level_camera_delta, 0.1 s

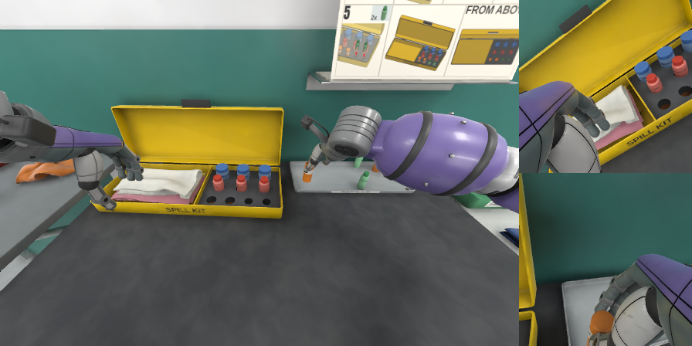R 153 303 424, -31 92 24, 57 -2 82, 21, tips 15 28 125, 24 64 125, 7 64 126, -10 43 56. L -253 219 237, 0 100 0, -1 0 -100, 60, tips 15 -9 124, 21 -84 125, 4 -84 125, -13 -85 121. Base. Head 0 38. Camera 412, 0 62 79, 100 0 0

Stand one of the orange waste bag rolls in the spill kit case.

R488493468499484500485t501512497i499495499m500493498r500500500 L500500500500500500501t500500500i500500500m500500500r500500500
